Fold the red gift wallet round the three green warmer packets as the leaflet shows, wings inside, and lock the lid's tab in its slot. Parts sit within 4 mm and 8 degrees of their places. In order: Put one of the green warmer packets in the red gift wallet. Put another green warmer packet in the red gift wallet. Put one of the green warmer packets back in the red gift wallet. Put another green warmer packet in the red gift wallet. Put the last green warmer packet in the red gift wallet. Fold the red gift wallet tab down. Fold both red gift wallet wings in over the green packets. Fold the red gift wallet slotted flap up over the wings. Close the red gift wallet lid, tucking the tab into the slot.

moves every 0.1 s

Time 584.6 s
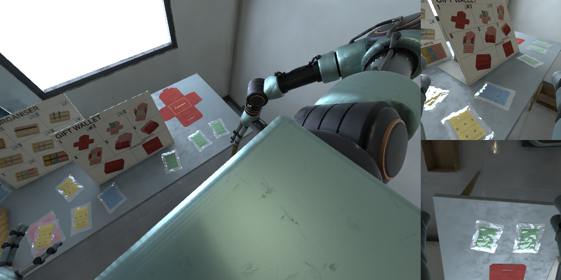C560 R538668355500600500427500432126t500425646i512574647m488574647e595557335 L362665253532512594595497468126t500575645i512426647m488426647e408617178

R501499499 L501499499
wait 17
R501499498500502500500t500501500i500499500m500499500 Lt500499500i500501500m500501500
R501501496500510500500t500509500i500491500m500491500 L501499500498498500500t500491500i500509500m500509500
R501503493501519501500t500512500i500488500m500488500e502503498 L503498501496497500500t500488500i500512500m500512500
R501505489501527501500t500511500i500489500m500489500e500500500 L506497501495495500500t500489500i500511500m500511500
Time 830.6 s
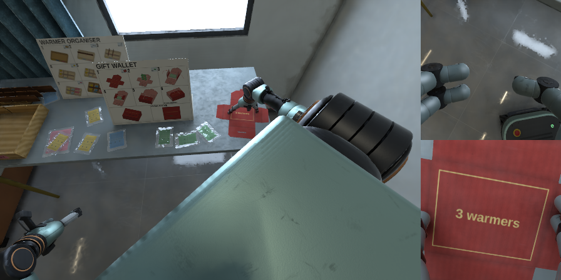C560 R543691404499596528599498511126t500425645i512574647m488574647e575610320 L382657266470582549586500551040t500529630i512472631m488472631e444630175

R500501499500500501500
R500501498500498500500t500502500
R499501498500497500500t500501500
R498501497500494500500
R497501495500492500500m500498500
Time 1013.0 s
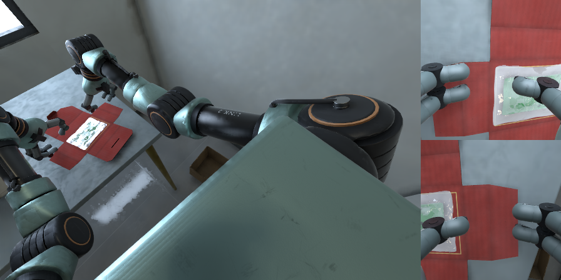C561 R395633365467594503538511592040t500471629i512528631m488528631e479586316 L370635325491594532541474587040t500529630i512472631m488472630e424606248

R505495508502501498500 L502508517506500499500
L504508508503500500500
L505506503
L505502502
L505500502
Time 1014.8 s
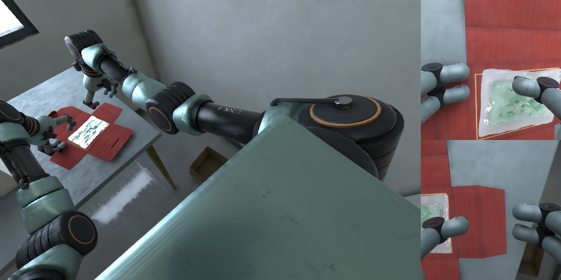C561 R396632367468595504539509592040t500471629i512528631m488528631e479584317 L373638329491593537541470586040t500529630i512472631m488472630e425607248

R488501487498500508500 L499490468490499501500
R480503479497500512500 L500489464487498502500
R474505475497499515500 L500489464487498502500
R476506476497499514500 L500491472490498501500
R481507479497499512500 L500493479492499501500
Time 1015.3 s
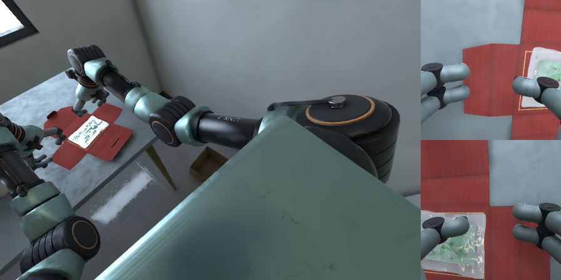C561 R385634358450587499535521591040t500471629i512528631m488528631e479591312 L372633312488597519539487591040t500529630i512472631m488472630e426609246

R489509485 L501496489
R496509491500500503500 L501498496498500500500
R500505494
R502502495
R502499497 L501499500
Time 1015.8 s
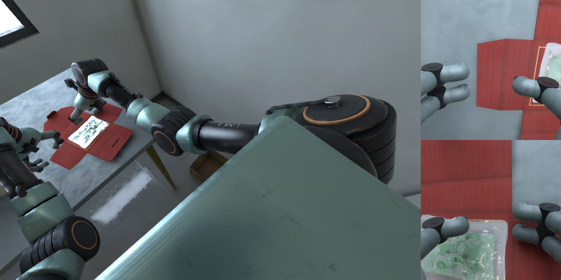C561 R382638353444583498533524591040t500471629i512528631m488528631e480595308 L372633309487598515539491592040t500529630i512472631m488472630e426609246

R502499498
R502499497
hold
hold
hold
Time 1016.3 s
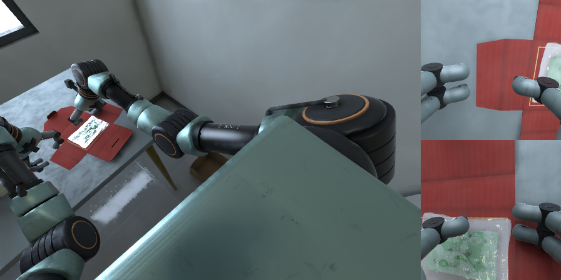C561 R382638352444583498533524591040t500471629i512528631m488528631e480596307 L372633310487598515539491592040t500529630i512472631m488472630e426609246

R502499498
hold
R502499497
hold
R501499498
hold
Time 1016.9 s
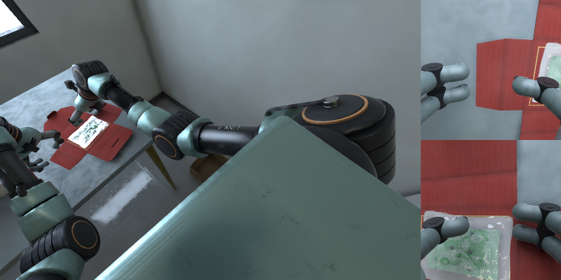C561 R382638351444583498533524591040t500471629i512528631m488528631e480597307 L372633310487598515539491592040t500529630i512472631m488472630e426609246

hold
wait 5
R502499498
hold
hold
R501498498
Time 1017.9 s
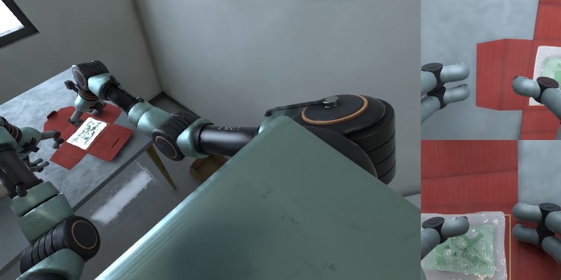C561 R382638351444583498533524591040t500471629i512528631m488528631e480597306 L372633310487598515539491592040t500529630i512472631m488472630e426609246

hold
hold
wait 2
R505495506500500499500 L501502499
R509492513500500498500 L501506499
R516492520501500494500 L501508500
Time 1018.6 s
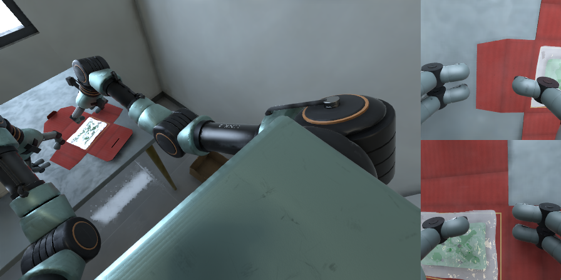C561 R385637354446584498534523591040t500471629i512528631m488528631e481596308 L372635310487598515539491592040t500529630i512472631m488472630e427610246

R520497523502501489500 L501508500
R523499525503501486500 L501508500
R523501525504501486500 L501508499
R519503519504500488500 L501507499
R514507512503500492500 L501507499
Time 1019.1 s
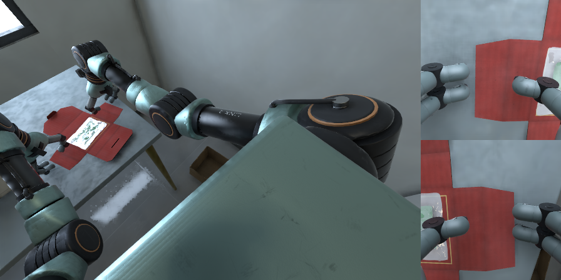C561 R395638366466594504538510592040t500471629i512528631m488528631e479587316 L372639310487598515539491592040t500529630i512472631m488472630e427611244

R508508505 L500507500
R503509501 L500507500
R501505499 L501504499
R501501499 L501501499
hold
hold
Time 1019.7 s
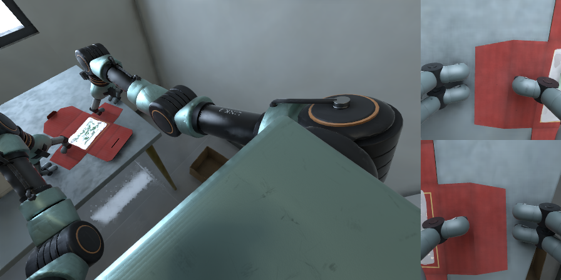C561 R396641367467594505538509592040t500471629i512528631m488528630e479586317 L372642310487598515539491592040t500529630i512472631m488472630e428612244

hold
R500500496m500500501 L502499502
R499500493 L503499505m500500501
R498500491 L504500507
R498500491 L504500506
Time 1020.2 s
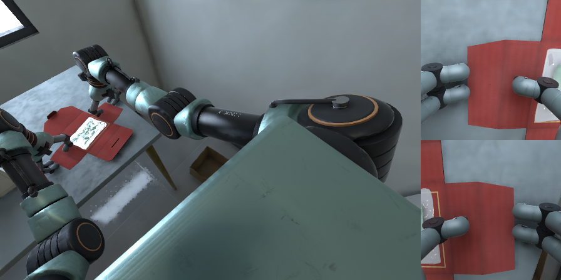C561 R395641366468594505538508592041t500471629i512528631m488529631e479587316 L373642312487598514539492592040t500529630i512472631m488471631e428611245

L503500504
R499501496499500500500
Rm500496500 Lm500503500
Rm500495499 Lm500504500
Rm500494499 Lm500505499
hold
R500500497497500502500m500493499 L501500500504500498500m500506499
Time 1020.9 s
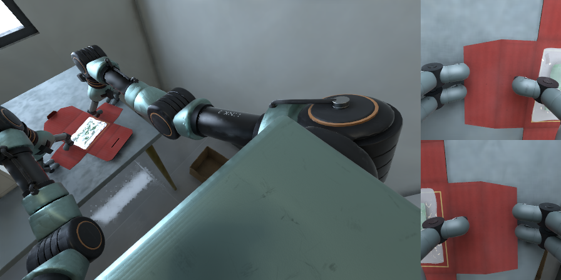C561 R395641365468595505538508592042t500471629i512528631m488531631e478587315 L373641313487598514539492592041t500529630i512472631m488469631e428610246

R500498497493500505500 L501498500508500497500m500507499
R500496497493500505500m500492499 L501496501507500497500
R500494496497500502500 L502493502m500508499
R499492496m500491499 L502491502501500500500
R499490495500500499500m500490498 L502490502499500501500m500510498
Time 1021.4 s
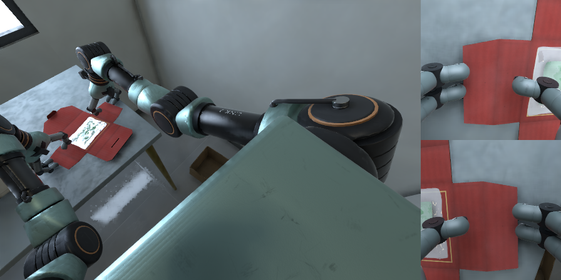C561 R395639365464593499538515591042t500471629i512528631m488532632e480587317 L373639313490597521539484591042t500529630i512472631m488468632e427611243

R499489495500500498500m500489497 L503490502m500511497
R499491494 L503491503499500500500m500511497
R498492493501500499500m500489496 L503491504499500500500m500511497
R498492493m500489496 L503491504499500501500m500511496
R502496501504500498500m500498499 L500497497497499503500m500504499
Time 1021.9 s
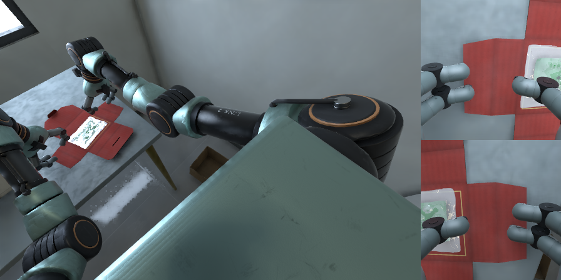C561 R394635363467594501538513592037t500471629i512528631m488522629e478585316 L374635314489598519539487591037t500529630i512472631m488478629e427609246

R507504509508500495500m500505501 L496504488494499505500m500496501
R507511510508500496500m500507502 L496511487494500504500m500493502
R504514507505500499500 L498514491
R503513502502500501500 L499513496
R501508499 L500508500
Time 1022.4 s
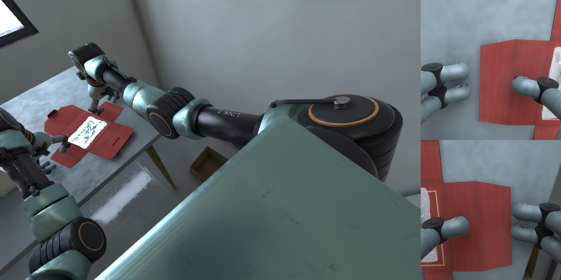C561 R396640367471595509538503592040t500471629i512528631m488527630e479587315 L372640310484598512539495592039t500529630i512472631m488473630e429611245

R500503496 L502503503
R499499494 L504500505
R498495492499500499500 L504495506
R498491491 L504491506
R498489491499500499500 L504489507
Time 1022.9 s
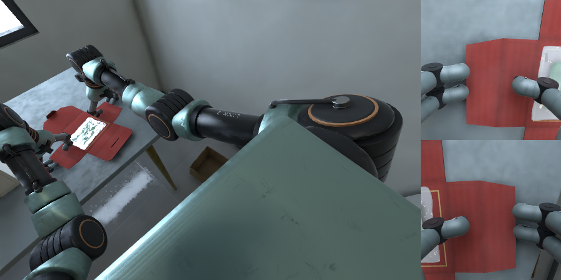C561 R395640365471595509538503592041t500471629i512528631m488530631e478587314 L373640312484598512539495592041t500529630i512472631m488470631e430610247

R498490490499500499500 L504489507
R497490491499500499500m500494498 L505489508501500499500m500505499
R497490490498500499500m500492498 L505490508m500508498
R497491490m500489497 L505491508500500498500m500510497
R497493489499500499500m500488497 L504493507500500498500m500511497
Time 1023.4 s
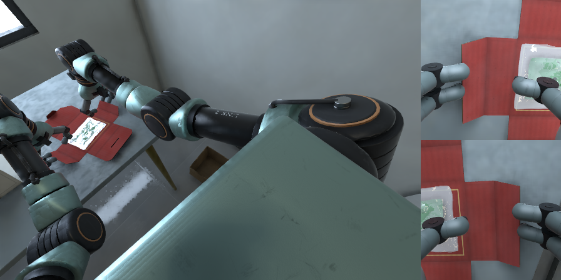C561 R394635362473596507538504592042t500470629i512528631m488532631e476584313 L374635316485598512539495592042t500529629i512472631m488468631e429606250

R498494490499500499500m500490498 L504494508m500509498
R498495491499500499500 L504494507500500499500
R499496494499500499500 L504495505500500499500m500504500
Lm500502500
Rm500500501 L501499499m500500501
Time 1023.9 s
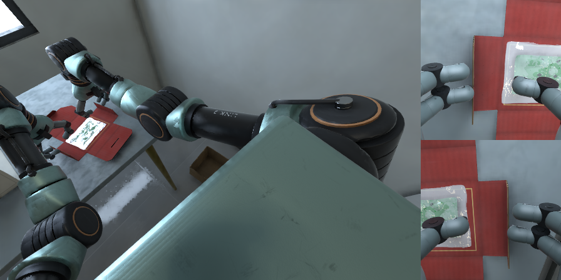C561 R392633358475597506538504592038t500470629i512528631m488523629e475583312 L376633319487599512539494592037t500529630i512472631m488476629e428604252

Rm500501500 Lm500499501
Rm500502501 Lm500498501
Rm500503500 Lm500498501
Rm500503501 Lm500498501
Lm500498500
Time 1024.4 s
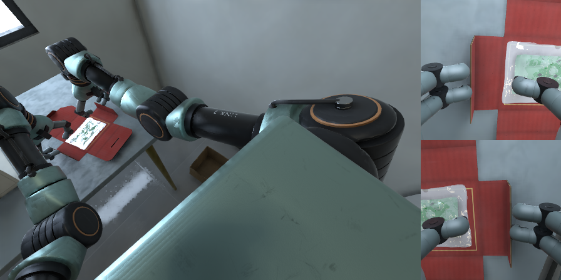C561 R392633358474596506538504592039t500471629i512528631m488526630e475583312 L376633319487598512539494592039t500529630i512472631m488474631e428604252

Rm500502501 Lm500498500
hold
Lm500499500
hold
hold
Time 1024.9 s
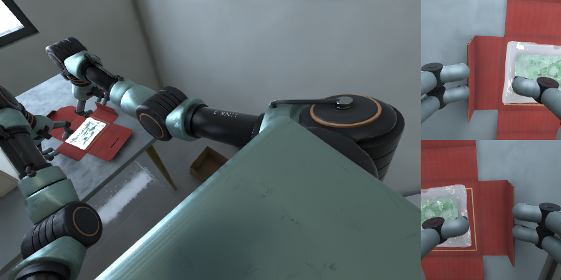C561 R392633358475596506538504592040t500471629i512528631m488528631e475583312 L376633319487598512539494592040t500529629i512472631m488471631e428604252

hold
hold
hold
Lm500501500
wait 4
Rm500500499
hold
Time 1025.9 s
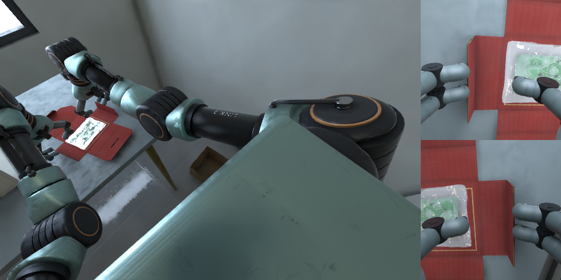C561 R392633358475596506538504592041t500470629i512528631m488529631e475583312 L376633319487598512539494592040t500529630i512472631m488471631e428604252

Rm500499499 Lm500501500
Rm500499500
Lm500502500
R501500499 L501501500
R501504499 L500504501
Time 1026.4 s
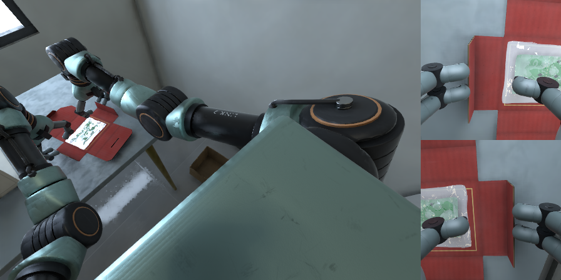C561 R392633358474596506538504592041t500470629i512528631m488528630e475582312 L376633319487598512539494592040t500529630i512472631m488472631e428604252

R500506498500500501500 L500507502
R500506497 L501506503500500499500
R499504496m500499501 L502504503
R500502495 L502502503
R500501495 L502501502m500500499
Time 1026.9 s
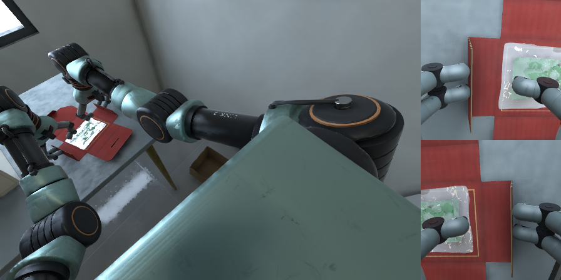C561 R392636357474596506538505592040t500470629i512528631m488528631e475583311 L376636321488599512539494592039t500529630i512472631m488473631e428603253

L502500501
R502498500 L501499498
R504495505 L499496494500500501500
R505493509 L497493490500500502500m500500501
R506492510501500500500 L496491488501500502500
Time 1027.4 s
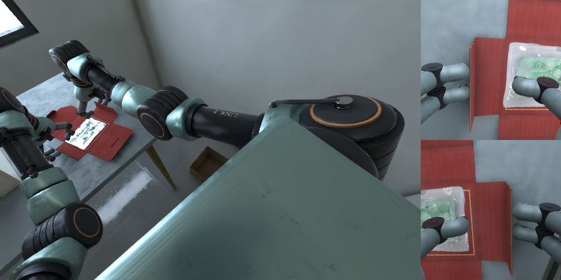C561 R392635359474596506538505592040t500470629i512528631m488528631e475583312 L375635318487598512539494592040t500529630i512472631m488472630e428604252

R506493508 L497493489501500502500
R504495504 L498496494
hold
hold
hold
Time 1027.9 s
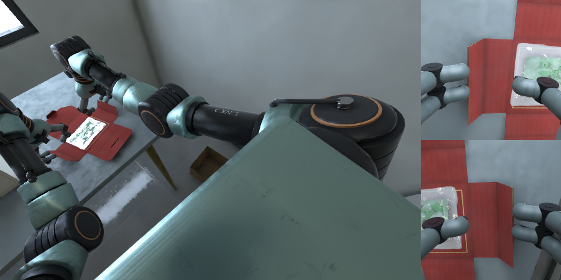C561 R393633361474596507538504592040t500470629i512528631m488528631e475582313 L374634316486598513539494592040t500529630i512472631m488472631e429606250

hold
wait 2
R503498498499500502500t500495502i500507504m500508504 L502490503500501500500
R505497498497501503500t500492509i500516515m500516515 L502483507500503499500
R506497499497501504500t500484516m500516515 L500485510502508498500
R506497499497501504500i500510510m500510510 L497492512504514498500
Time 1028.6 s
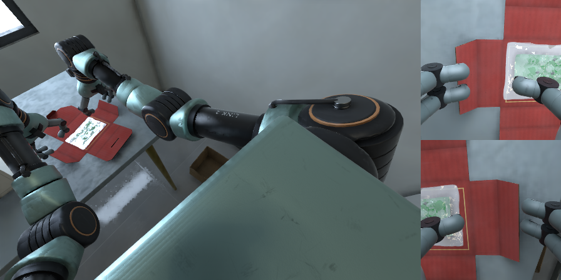C561 R394632361470595504539508592062t500462638i512541643m488542643e477586313 L374629319488598514544493590040t500529630i512472631m488472631e426603252

R507497499496501505500t500491508i500504504m500504503 L495497512505517497500
R508495499495501506500 L495498511505517497500
R510495499494501507500 L495498512505518497500
R510495498494500507500 L496498513505518497500
R509496499494501507500 L496498513505518497500
